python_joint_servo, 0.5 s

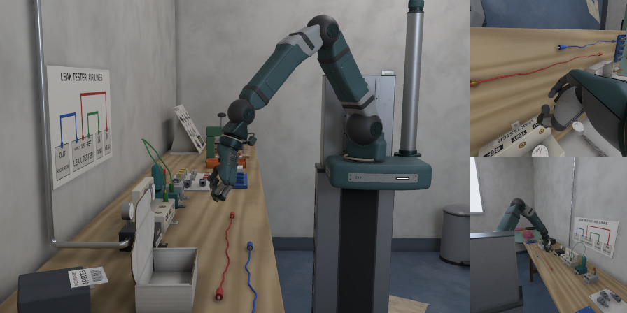R joints 55 26 110 21 -91, 341 -457 108, -30 -61 -73, 78 28 -56, 10, tips 18 29 107, 17 65 107, 6 43 74. Torso joints 585. Base. Camera 1650 -278 414, -98 -8 -15, -8 100 0
arm.servo_j([0.956, 0.454, 1.913, 0.369, -1.592])
arm.gripper.move(0.010)
arm.move_thumb(0.018, 0.029, 0.107)
arm.move_index(0.017, 0.065, 0.107)
arm.move_middle(0.006, 0.043, 0.074)
torso.move(0.585)
base.move(0.000, 0.000, 0.000)

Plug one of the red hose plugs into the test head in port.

arm.servo_j([0.999, 0.623, 1.628, 1.092, -2.150])
arm.move_index(0.018, 0.065, 0.108)
arm.move_middle(0.006, 0.043, 0.075)
